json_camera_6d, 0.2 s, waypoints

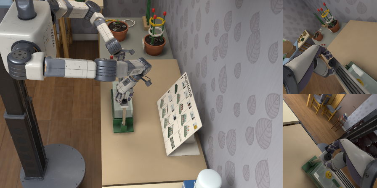R -92 34 1735, -7 70 71, -88 29 -37, 39, tips 15 20 124, 24 74 126, 6 74 125, -10 40 66, -21 39 59. L -128 -190 1951, -7 70 71, -21 68 -70, 40, tips 14 -19 124, 23 -74 125, 7 -74 125, -10 -40 66, -22 -39 59. Camera 2295, 7 -70 -71
{"right": {"position": [-0.092, 0.034, 1.735], "rotation": [0.466, 0.651, -0.599, -0.882, 0.289, -0.373], "gripper": 0.039, "thumb": [0.015, 0.020, 0.124], "index": [0.024, 0.074, 0.126], "middle": [0.006, 0.074, 0.125], "ring": [-0.010, 0.040, 0.066], "little": [-0.021, 0.039, 0.059]}, "left": {"position": [-0.128, -0.190, 1.951], "rotation": [0.974, 0.199, -0.103, -0.214, 0.682, -0.700], "gripper": 0.040, "thumb": [0.014, -0.019, 0.124], "index": [0.023, -0.074, 0.125], "middle": [0.007, -0.074, 0.125], "ring": [-0.010, -0.040, 0.066], "little": [-0.022, -0.039, 0.059]}}

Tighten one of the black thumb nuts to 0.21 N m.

{"right": {"position": [-0.092, 0.034, 1.735], "rotation": [0.466, 0.652, -0.598, -0.882, 0.288, -0.373], "gripper": 0.039, "thumb": [0.015, 0.019, 0.124], "index": [0.024, 0.075, 0.126], "middle": [0.006, 0.074, 0.125], "ring": [-0.010, 0.040, 0.066], "little": [-0.022, 0.039, 0.059]}, "left": {"position": [-0.128, -0.190, 1.952], "rotation": [0.974, 0.199, -0.103, -0.214, 0.681, -0.700], "gripper": 0.040, "thumb": [0.015, -0.019, 0.124], "index": [0.023, -0.075, 0.125], "middle": [0.007, -0.075, 0.125], "ring": [-0.010, -0.040, 0.066], "little": [-0.021, -0.039, 0.059]}}
